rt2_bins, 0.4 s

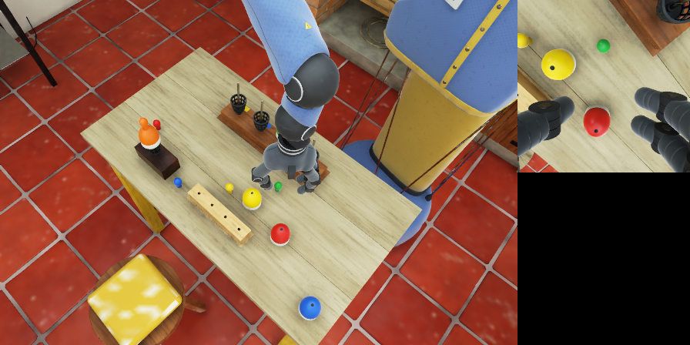R 666 10 158, -1 0 -100, -83 56 1, 57, tips 0 -40 177, 15 39 179, -15 39 178. Base. Camera 981 293 992, -30 -36 -88, -80 60 2

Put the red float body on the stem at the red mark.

0 162 168 93 128 128 128 159 128 128 128 128 128 128 128 128 128 128 128 128
